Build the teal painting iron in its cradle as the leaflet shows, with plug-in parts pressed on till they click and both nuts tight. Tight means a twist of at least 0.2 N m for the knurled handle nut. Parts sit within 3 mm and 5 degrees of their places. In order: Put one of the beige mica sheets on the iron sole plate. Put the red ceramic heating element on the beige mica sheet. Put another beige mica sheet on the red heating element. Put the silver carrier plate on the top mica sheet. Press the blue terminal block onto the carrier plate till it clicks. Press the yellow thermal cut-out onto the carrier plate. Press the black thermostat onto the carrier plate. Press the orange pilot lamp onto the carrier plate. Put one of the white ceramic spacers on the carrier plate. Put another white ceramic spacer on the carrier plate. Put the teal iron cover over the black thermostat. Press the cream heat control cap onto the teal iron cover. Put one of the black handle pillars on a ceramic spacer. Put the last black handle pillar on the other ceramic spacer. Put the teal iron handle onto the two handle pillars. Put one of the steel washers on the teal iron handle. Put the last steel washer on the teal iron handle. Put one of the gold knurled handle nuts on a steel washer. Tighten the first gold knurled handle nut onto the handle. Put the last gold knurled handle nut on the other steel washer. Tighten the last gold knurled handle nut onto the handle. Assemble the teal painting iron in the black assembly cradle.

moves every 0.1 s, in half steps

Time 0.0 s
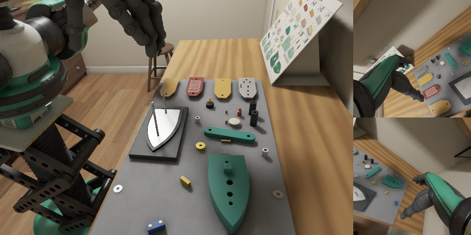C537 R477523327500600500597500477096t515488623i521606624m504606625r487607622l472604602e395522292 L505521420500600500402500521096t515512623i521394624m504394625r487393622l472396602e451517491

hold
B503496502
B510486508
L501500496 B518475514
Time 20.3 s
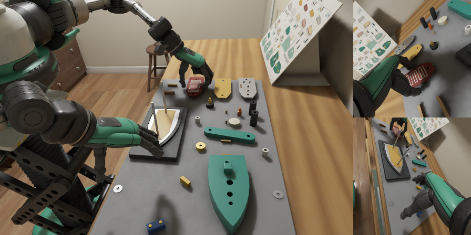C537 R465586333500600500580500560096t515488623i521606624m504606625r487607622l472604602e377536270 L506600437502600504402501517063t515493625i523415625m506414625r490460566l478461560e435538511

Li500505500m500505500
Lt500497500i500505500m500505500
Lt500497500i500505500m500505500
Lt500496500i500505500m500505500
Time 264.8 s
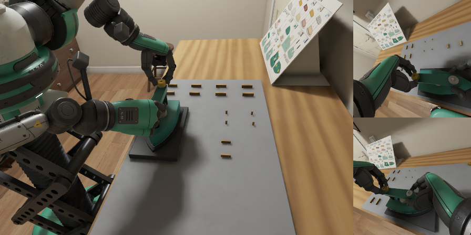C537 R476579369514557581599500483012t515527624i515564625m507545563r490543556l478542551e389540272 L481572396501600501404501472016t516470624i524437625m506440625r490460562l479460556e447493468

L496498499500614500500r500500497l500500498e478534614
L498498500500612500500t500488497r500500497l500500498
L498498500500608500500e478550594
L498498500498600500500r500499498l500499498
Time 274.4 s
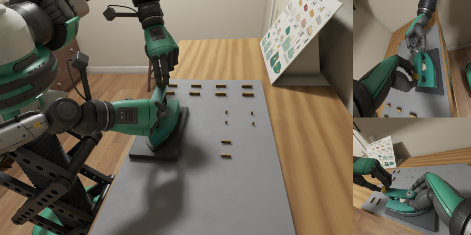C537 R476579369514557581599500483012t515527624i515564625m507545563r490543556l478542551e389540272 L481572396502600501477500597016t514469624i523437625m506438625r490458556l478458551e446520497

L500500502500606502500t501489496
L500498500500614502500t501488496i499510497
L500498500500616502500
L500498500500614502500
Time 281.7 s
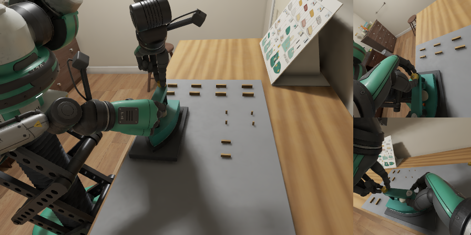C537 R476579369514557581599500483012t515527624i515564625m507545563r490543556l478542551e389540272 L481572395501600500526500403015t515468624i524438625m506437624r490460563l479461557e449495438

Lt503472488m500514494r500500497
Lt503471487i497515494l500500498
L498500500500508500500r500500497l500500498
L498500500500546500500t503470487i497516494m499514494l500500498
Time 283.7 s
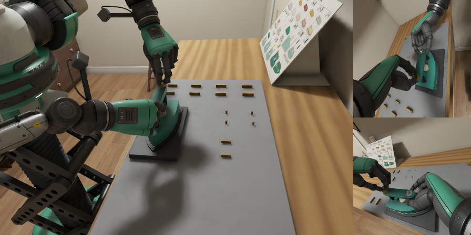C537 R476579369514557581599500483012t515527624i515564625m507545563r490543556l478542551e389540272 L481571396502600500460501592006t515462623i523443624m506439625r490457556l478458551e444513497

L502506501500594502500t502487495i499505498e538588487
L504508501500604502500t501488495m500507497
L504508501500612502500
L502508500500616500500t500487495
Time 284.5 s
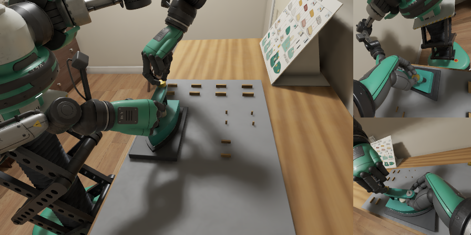C537 R476579369514557581599500483012t515527624i515564625m507545563r490543556l478542551e389540272 L481571396501600499591499542007t517463623i523443624m506439625r490457556l478458551e461529472

L501508498502616500500t500486495i499506498m499507497e519490399
L501510498502616500500t500487495e507474410
L501510498504616499500t499488495i499505498m500506497e493440419
L501510498504616499500e483422430
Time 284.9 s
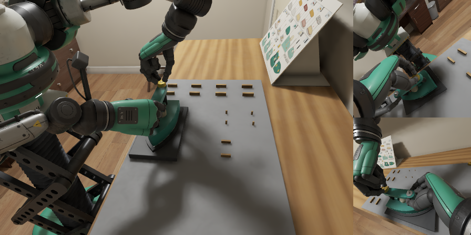C537 R476579369514557581599500483012t515527624i515564625m507545563r490543556l478542551e389540272 L481571396501600499592499462006t519463623i523442624m506440625r490457556l478458551e462522454

L502510500502588500500t498489496e482436451
L502510501502542500500t497487495
L504510501500512500500t497486495i499507498m500506497
Lt497485494
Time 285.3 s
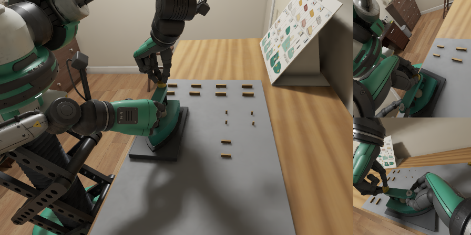C537 R476579369514557581599500483012t515527624i515564625m507545563r490543556l478542551e389540272 L481571395501600500571499429006t521463623i523442624m506440624r490457556l478458551e460514448

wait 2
Lt496488496i499505499m500504498r500500501l500500501
Lt495499499i500497500m500498499r500502503l501501503
Lt495511501i501490501m500491501r500502506l501502507
Lt495514501i501488501m500489501r500502508l501502505
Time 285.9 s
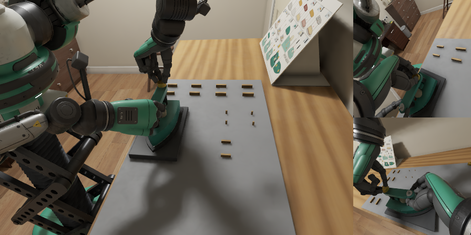C537 R476579369514557581599500483012t515527624i515564625m507545563r490543556l478542551e389540272 L481571395501600500571499429008t519463623i523441624m506438624r490459559l479459554e460514447

Lt495517502i501486502r500501507l500501503
Lt495518502i501491501l500500502
Lt495520503i500498500m500499500l500500502
L501506498t497513501i500501500
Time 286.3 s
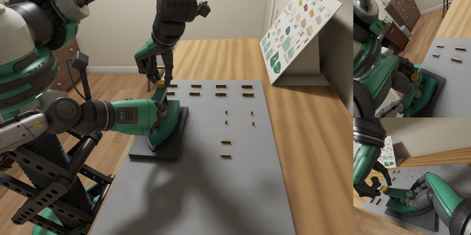C537 R476579369514557581599500483012t515527624i515564625m507545563r490543556l478542551e389540272 L481572396501600499571499429036t514480624i524428625m506429625r490460566l479460558e460514448

L500498500500472500500t500499500l500500501
L499496502500426500500t502494500l500500501e505506528
L500498502500396500500e503506547
Re500500500 L500498502498386500500e499500564
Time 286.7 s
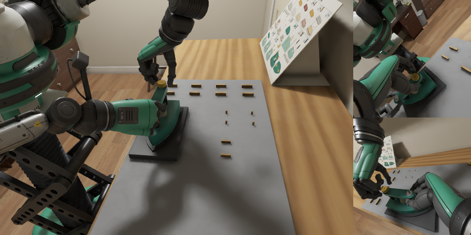C537 R476579369514557581599500483012t515527624i515564625m507545563r490543556l478542551e389539272 L481571396502600500594498465034t515479624i524429625m506429625r490460566l478460559e461515452

L500500502498384500500
L500498502498384500500t500499500
L499496502496386501500e485522609
L499498502496386501500
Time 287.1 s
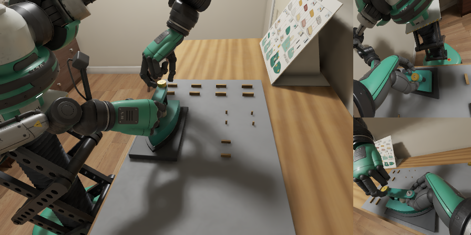C537 R476579369514557581599500483012t515527624i515564625m507545563r490543556l478542551e389540272 L482571396502600501589498545033t515477625i524429625m506429625r490460566l478460559e459517471

L499500502496384501500
L499496502496384501500e448476593
L496498501498386500500
L496496501498388499500
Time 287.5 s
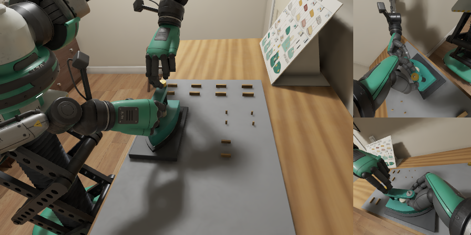C537 R476579369514557581599500483012t515527624i515564625m507545563r490543556l478542551e389540272 L481571396501600501528499596033t515477625i524429625m506429625r490460566l478460559e449514489

L496500499496396499500e446442534
L498498499496410499500
L498498499498418499500
L498498500500424498500
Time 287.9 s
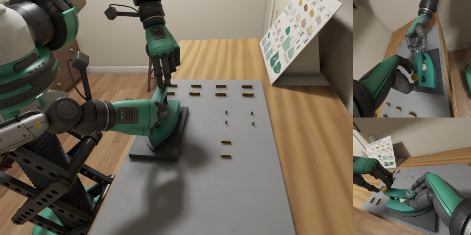C537 R476579369514557581599500483012t515527624i515564625m507545563r490543556l478542551e389540272 L481572396501600500461501592033t515477625i524429625m506429625r490460566l478460559e439500492

L498498500500426500500e462416452
L498500500500428500500e479446458
L498502500502422500500e505480468
L500500498500410500500e529506468
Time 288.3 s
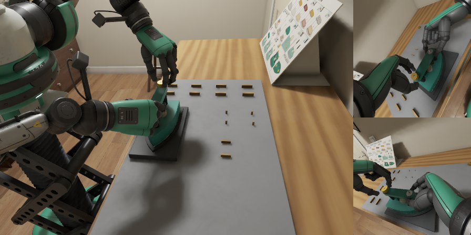C537 R476579369514557581599500483012t515527624i515564625m507545563r490543556l478542551e389540272 L481572396501600500420500559033t515477625i524429625m506429625r490460566l478460559e435489484

L500500498500400500500e547520456
L501500496500392498500
L501500498500386500500
L499498496502384500500
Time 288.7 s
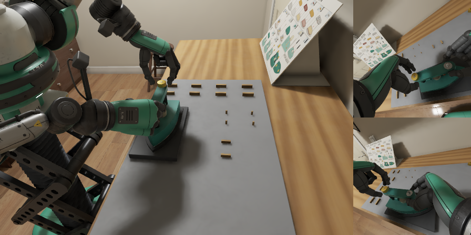C537 R476579369514557581599500483012t515527624i515564625m507545563r490543556l478542551e389540272 L481572396501600499400501498033t515477625i524429625m506429625r490460566l478460559e443489471

L500498498502386501500e516492387
L500500498500386502500e521510402
L500502498500384500500e530532421
L498502499500384502500
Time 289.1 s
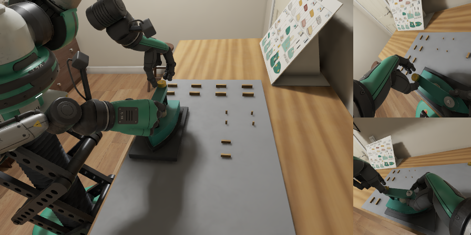C537 R476579369514557581599500483012t515527624i515564625m507545563r490543556l478542551e389540272 L481571395502600499442500419033t515477625i524429625m506429625r490460566l478460559e447490451

L498504500500386502500
L500502500500390502500e512526450
L500502500500402502500e496506450
L500500500499438502500e490494465
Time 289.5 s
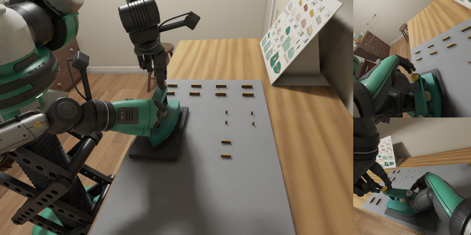C537 R476579369514557581599500483012t515527624i515564625m507545563r490543556l478542551e389540272 L481572396501600500515500401033t515477625i524429625m506429625r490460566l478460559e450496440

L500498498498476500500
hold
hold
hold
L500502502t500494500i500506500m500505500
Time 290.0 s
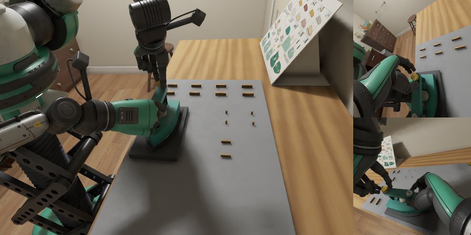C537 R476579369514557581599500483012t515527624i515564625m507545563r490543556l478542551e389540272 L481572395501600500526499403033t515477625i524429625m506429625r490460566l478460559e449495438

L499504502t500488500i500511500m500511500
Lt500493500i500507500m500506500
L500500500t501491498i499504499m500504499r500500499
Lt502480492i499507497m500506496r500500497l501500498
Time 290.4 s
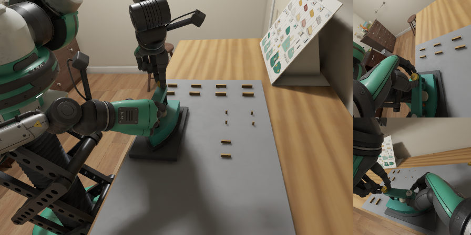C537 R476579369514557581599500483012t515527624i515564625m507545563r490543556l478542551e389540272 L481572395501600499525499403019t515471625i524437626m506436625r490460566l478460559e449495438

Lt503468486i498513494m499513493
Lt503468485i498514494r500500497l501500497
Lt503468486i498516495m499515494r500500497
Ll500500498
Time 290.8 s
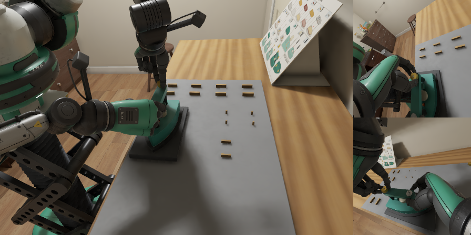C537 R476579369514557581599500483012t515527624i515564625m507545563r490543556l478542551e389540272 L481572395501600499525499403015t516468624i524438624m506437624r490460562l479460556e449495438

Lr500500497l500500498
Li497515494l500499498
L499498502500502500500i497514494m500513494r500499497l500499498
L499498502500518500500t503469487l500499498
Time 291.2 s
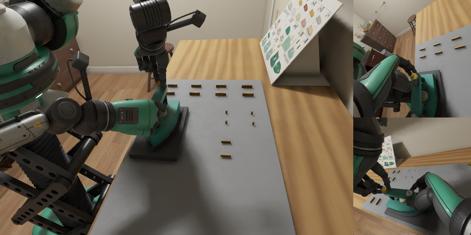C537 R476579369514557581599500483012t515527624i515564625m507545563r490543556l478542551e389540272 L481572395501600499525499403015t516469624i524438625m506438624r490460559l479459554e449495438

L498498500500534500500
L500498500500544500500t502470487i497513495r500499498l500499498
L500498500502550500500
L500498500502566500500
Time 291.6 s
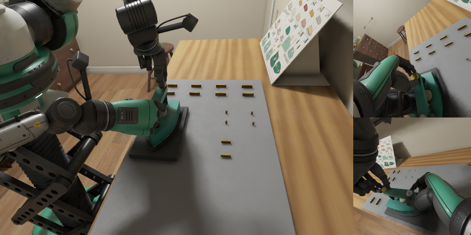C537 R476579369514557581599500483012t515527624i515564625m507545563r490543556l478542551e389540272 L481572395501600500497500400015t517468624i523437625m506439624r490459557l478458552e448493440

L500498500500582500500t500470487i498516494m500511495r499499499e496486542
L500498500500590500500t498473489i499515495m500509496e504496559
L500498500500590500500t496479492i499513496m500507497r500498499e511508571
L500498498500590500500
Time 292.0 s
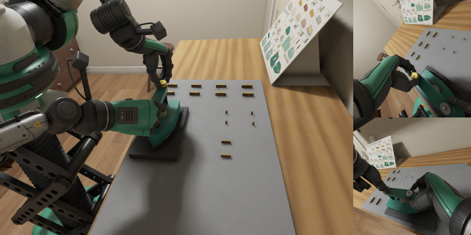C537 R476579369514557581599500483012t515527624i515564625m507545563r490543556l478542551e389540272 L481572396501600500440500420015t518468624i523436625m506439624r490458556l478458551e449492451

L500498498500586498500
L497498497500556498500t497478491m500508496
Lt497477491i499514495
Lt498474490i498516494m500511495
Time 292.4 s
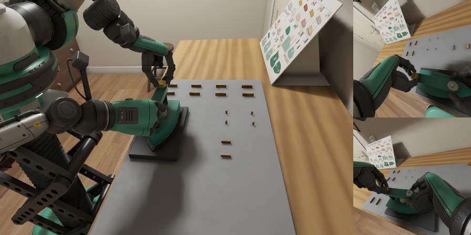C537 R476579369514557581598500483012t515527624i515564625m507545563r490543556l478542551e389540272 L481572396501600500413501451015t516467623i523436625m506438625r490457556l478458551e448492461

Lt499472488i498518494m500513494
L500498498t500470487i497518493m500514493
hold
hold
L500498498500544500500
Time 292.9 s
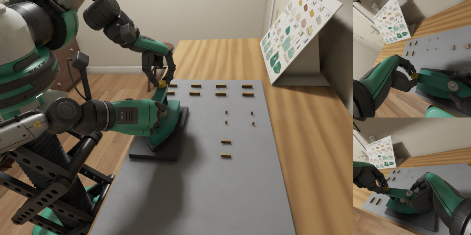C537 R476579369514557581599500483012t515527624i515564625m507545563r490543556l478542551e389540272 L481572396501600500413501450015t515467624i523436625m507438625r490457556l478458551e448492461

L500498498500582500500e487508575
L498498499500566500500
hold
hold
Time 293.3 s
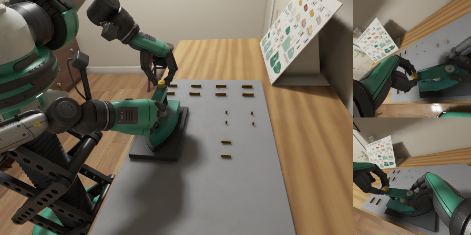C537 R476579369514557581598500483012t515527624i515564625m507545563r490543556l478542551e389540272 L481572396502600500401502488015t515467624i523436625m507438625r490457556l478458551e446493471

L499498496498500500500
hold
hold
hold
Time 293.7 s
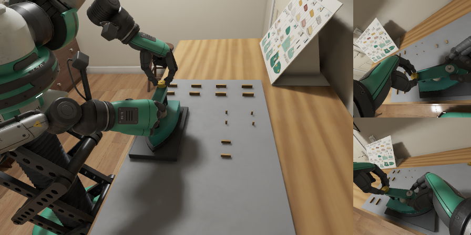C537 R476579369514557581598500483012t515527624i515564625m507545563r490543556l478542551e389540272 L481572396502600500401502488015t515467624i523436625m507438625r490457556l478458551e446494472

L497498497500538502500
L497498497500572502500e488524569
L498498499498558500500
hold
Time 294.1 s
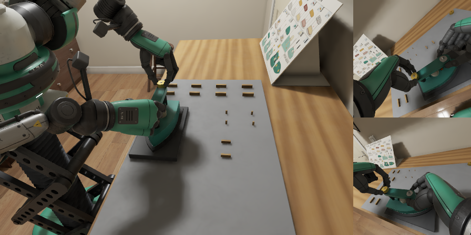C537 R476579369514557581598500483012t514527624i515564625m507545563r490543556l478542551e389540272 L481572396501600500402501521015t515467624i523436625m507438625r490457556l478458551e445497481

hold
hold
L497498497
hold
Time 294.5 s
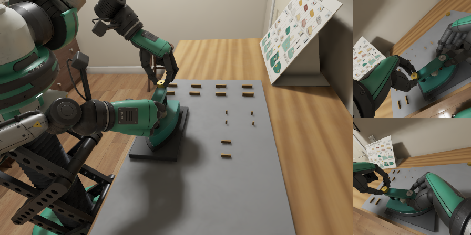C537 R476579369514557581599500483012t514527624i515564625m507545563r490543556l478542551e389540272 L481572396502600500403502523015t515467624i523436625m507438625r490457556l478458551e445497482

hold
hold
L497498497500530500500
L497498497500554500500
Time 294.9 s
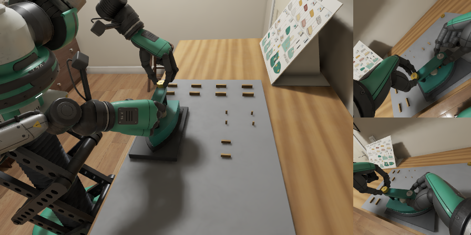C537 R476579369514557581599500483012t514527624i515564625m507545563r490543556l478542551e389540272 L481572396502600500406502535015t515467624i523436625m506438625r490457556l478458551e444498484

L498498499499544502500
L499498496499518502500
hold
Rt503520494
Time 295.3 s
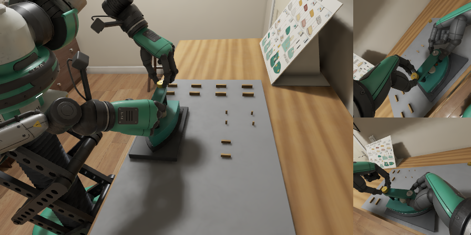C537 R476579369514557581599500483012t514527624i515564625m507545563r490543556l478542551e389540272 L481572396502600500412501548015t515467624i523436625m506438624r490457556l478458551e443501489

hold
hold
L497498497499528502500e492506516
L497498497500552500500
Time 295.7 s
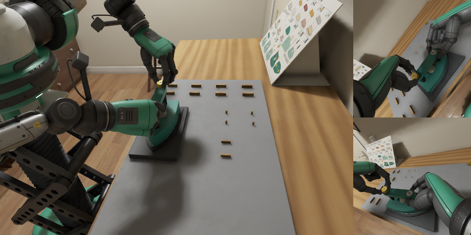C537 R476579369514557581599500483012t515527624i515564625m507545563r490543556l478542551e389540272 L481572396502600500419501558015t514467624i523436625m506438624r490457556l478458551e443502490

L498498499498542500500
L497498497498518500500
hold
hold
hold
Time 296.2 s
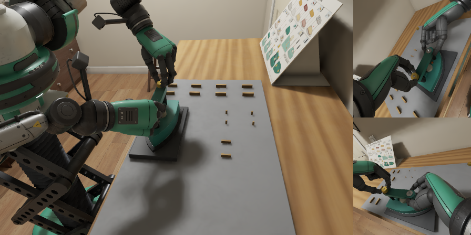C537 R476579369514557581599500483012t515527624i515564625m507545563r490543556l478542551e389540272 L481572396502600500427502568015t514467624i523436625m506438624r490457556l478458551e442504493

L497498497500526502500
L497498497500550502500
L498498499499540502500t501471488
hold
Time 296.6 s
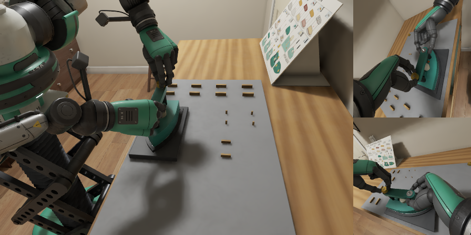C537 R476579369514557581599500483012t515527624i515564625m507545563r490543556l478542551e389540272 L481573396502600500445501583015t515467624i523436625m506438624r490457556l478458551e442508496

hold
hold
hold
hold
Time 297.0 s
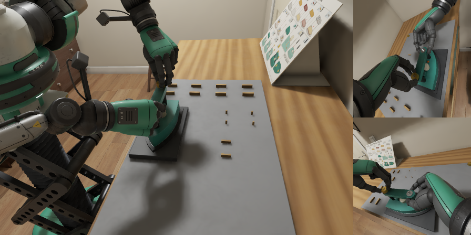C537 R476579369514557581599500483012t515527624i515564625m507545563r490543556l478542551e389540272 L481572396502600499445502584015t515467624i523436625m507439624r490457556l478458551e442508496

L497498497500526502500
L495498497500548502500
L496498499499538502500m499512494
L496498499499516502500
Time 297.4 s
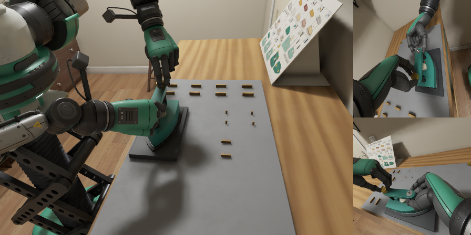C537 R476579369514557581599500483012t515527624i515564625m507545563r490543556l478542551e389540272 L481572396502600499466501594015t515467624i523436625m506439624r490457556l478458551e443513497

hold
hold
hold
hold
L498498499500522502500
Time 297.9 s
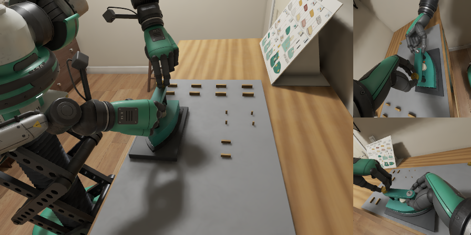C537 R476579369514557581599500483012t515527624i515564625m507545563r490543556l478542551e389540272 L481572396502600499466501594015t515468624i523436625m506439624r490457556l478458551e443513497

L498498499500538502500e513516493
Rt504521494 L498498499500530502500t499471488i499518494
L496498499500514502500
hold
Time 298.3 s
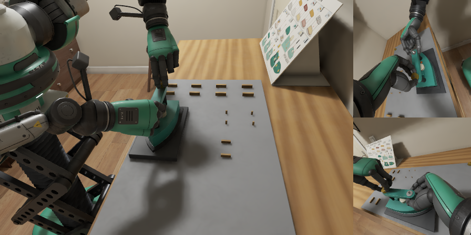C537 R476579369514557581599500483012t515527624i515564625m507545563r490543556l478542551e389540272 L481573396502600500485501599014t516467624i525437625m505439624r490457556l478458551e445515496

Lt498472488i497515495
Lt498473489i496513495m500511495
Lt497474489m500510495
Lt497475490
Lt498476490m501510495
L496498499499502502500
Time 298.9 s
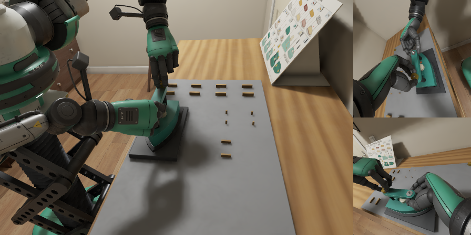C537 R476579369514557581599500483012t515527624i515564625m507545563r490543556l478542551e389540272 L481573396502600499485501599014t515467624i524437625m504439624r490457556l478458551e445515496

L496498499500514502500t498475490i498514495
L498498499500524502500
L495498497501520504500
hold
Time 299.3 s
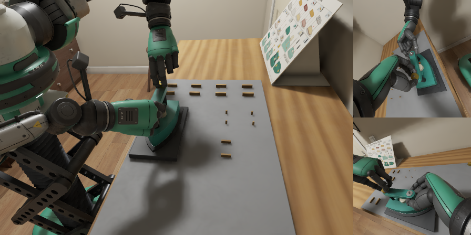C537 R476579369514557581599500483012t515527624i515564625m507545563r490543556l478542551e389540272 L481573396502600499497501600014t515467624i525437625m505439624r490457556l478458551e446518496

hold
hold
hold
L496498499500514502500
